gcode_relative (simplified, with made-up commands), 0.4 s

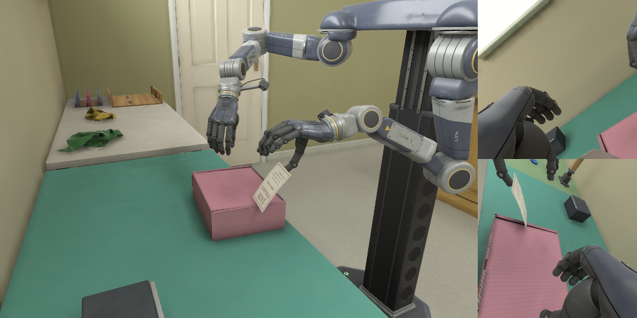R 510 -138 173, 0 0 -100, 63 78 0, 51, tips 15 13 125, 21 79 126, 4 80 125, -12 80 122, -28 81 109. L 493 81 209, 65 -11 -75, -74 13 -66, 71, tips 16 2 123, 21 -84 125, 4 -84 125, -12 -85 122, -28 -87 109. Base. Camera 891 715 485, -41 -84 -35, -90 44 0

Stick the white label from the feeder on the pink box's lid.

T1 G91 G1 X-7.2 Y-48.0 Z26.7
T2 G91 G1 X0.0 Y-0.3 Z0.0 A0.0 B0.0 C0.0 S61.5
T2 M100 (thumb) -1.5 -7.4 0.2
